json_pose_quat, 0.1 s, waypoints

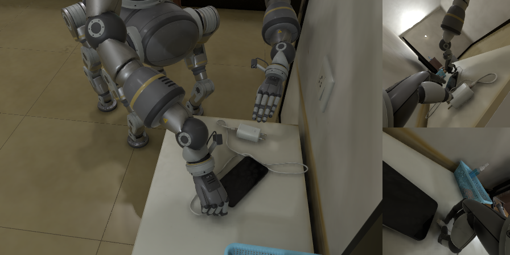R 815 -290 1, -3 -10 -99, 100 -3 -3, 1, tips 14 28 91, 16 46 92, 5 38 52, -9 36 47, -18 35 43. L 675 -4 55, 24 -42 -87, -44 76 -48, 27, tips 20 -50 90, 17 -89 104, 3 -89 105, -11 -90 102, -23 -86 87. Camera 1138 -594 704, -58 43 -70, 60 80 0
{"right": {"position": [0.815, -0.290, 0.001], "rotation": [0.025, 0.715, 0.697, -0.047], "gripper": 0.001, "thumb": [0.014, 0.028, 0.091], "index": [0.016, 0.046, 0.092], "middle": [0.005, 0.038, 0.052], "ring": [-0.009, 0.036, 0.047], "little": [-0.018, 0.035, 0.043]}, "left": {"position": [0.675, -0.004, 0.055], "rotation": [0.063, -0.251, 0.935, -0.242], "gripper": 0.027, "thumb": [0.020, -0.050, 0.090], "index": [0.017, -0.089, 0.104], "middle": [0.003, -0.089, 0.105], "ring": [-0.011, -0.090, 0.102], "little": [-0.023, -0.086, 0.087]}}

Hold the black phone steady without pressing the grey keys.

{"right": {"position": [0.814, -0.290, -0.001], "rotation": [0.024, 0.715, 0.697, -0.048], "gripper": 0.000, "thumb": [0.016, 0.038, 0.086], "index": [0.018, 0.037, 0.087], "little": [-0.018, 0.035, 0.044]}, "left": {"position": [0.675, -0.004, 0.053], "rotation": [0.065, -0.253, 0.934, -0.245], "thumb": [0.020, -0.049, 0.090], "index": [0.017, -0.090, 0.104], "middle": [0.003, -0.090, 0.106], "little": [-0.024, -0.088, 0.086]}}
